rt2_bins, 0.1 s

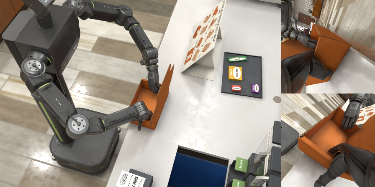R 522 -119 918, -2 -28 -96, 11 95 -28, 81, tips 13 -11 103, 18 90 104, 3 93 103, -10 90 102, -24 88 86. L 533 109 915, 48 -2 -88, 3 100 0, 11, tips 11 -32 104, 17 -55 105, 3 -56 105, -11 -55 102, -23 -55 92. Base. Camera 789 -849 2323, -20 53 -83, 95 30 -3

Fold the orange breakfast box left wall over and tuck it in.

0 128 128 128 128 128 128 0 128 128 128 128 128 128 128 125 128 128 128 128 128 128 128 128 128 128 128 128 128 233 128 128 128 128 128 128 128 128 128 128 128 128 128 128 128 128 128 128
